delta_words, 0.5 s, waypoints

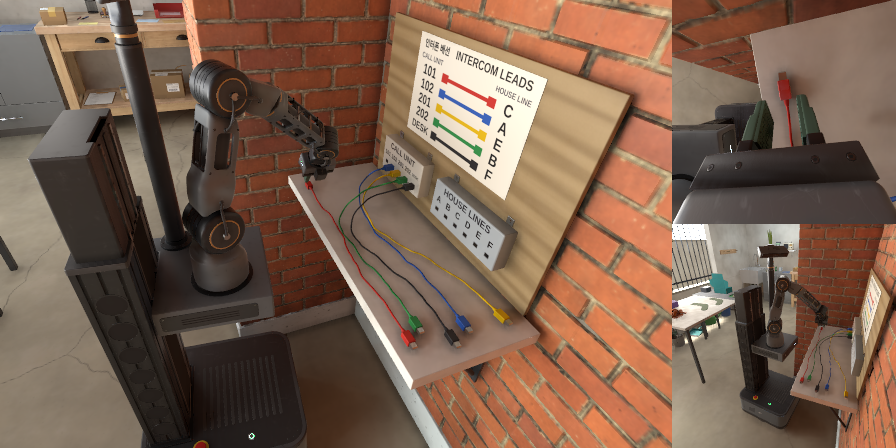R -46 614 1086, -21 82 54, 93 -1 37, 32. Base. Camera 679, 3 59 80, 100 -5 0

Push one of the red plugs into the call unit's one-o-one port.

R left 8 down 42 away 19 cw 1
